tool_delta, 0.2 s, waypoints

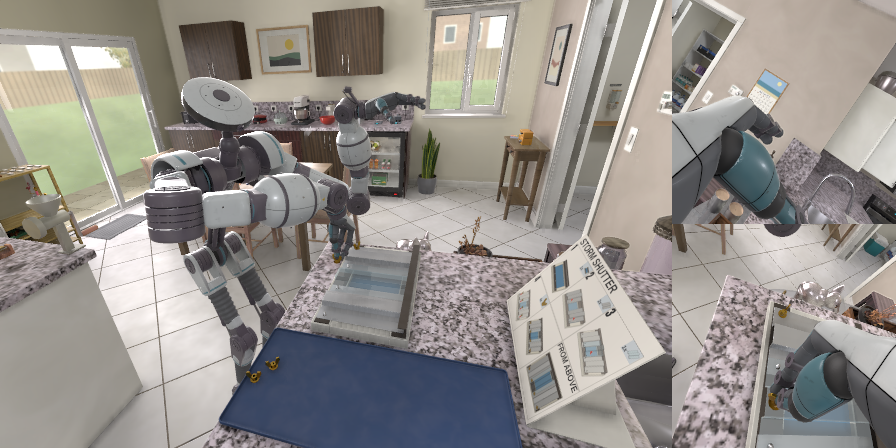R -19 603 997, -17 96 -22, 59 28 76, 0, tips 21 53 152, 33 61 154, 8 63 154. L 246 168 1244, 56 24 -79, -82 33 -48, 119, tips 21 14 152, 30 -130 154, 6 -130 154. Base. Camera 731, -2 44 90, 100 5 0

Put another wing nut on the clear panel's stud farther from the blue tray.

R506568501503493475500t501506498i499496498m500497498 L501500499500500500500 B500501500
